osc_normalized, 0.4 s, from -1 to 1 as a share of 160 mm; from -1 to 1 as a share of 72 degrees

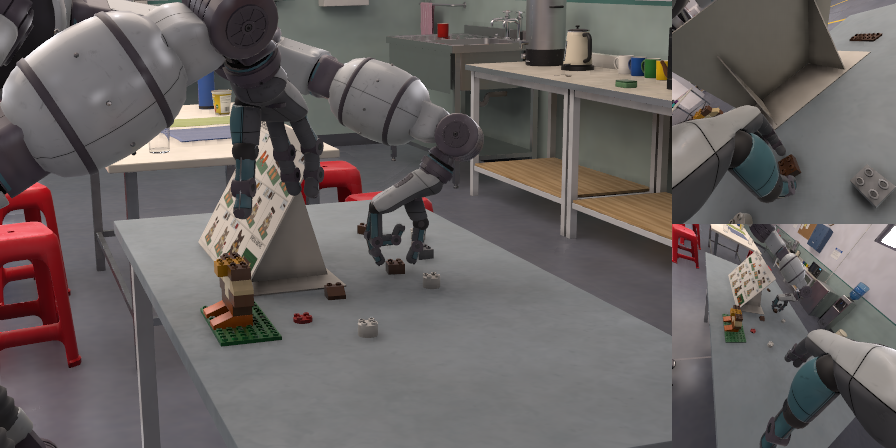R 386 -539 295, 1 0 -100, 66 75 0, 119, tips 21 -14 152, 30 130 154, 6 130 155. L 754 86 34, 0 1 -100, 99 -14 0, 23, tips 21 -28 153, 22 -88 154, 8 -54 92. Base. Camera 104 -1831 554, 26 94 -22, 96 -27 -2

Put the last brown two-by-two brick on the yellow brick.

[0.000, 0.000, 0.000, 0.000, 0.000, 0.000, -1.00, 0.000, 0.000, 0.000, 0.000, 0.000, 0.000, 0.000, 0.000, 0.000, -0.003, 0.002, -0.046, 0.000, 0.000, 0.000, 0.73, -0.008, 0.014, 0.010, -0.003, -0.005, 0.010, -0.002, 0.001, 0.009, 0.000, 0.000, 0.000]
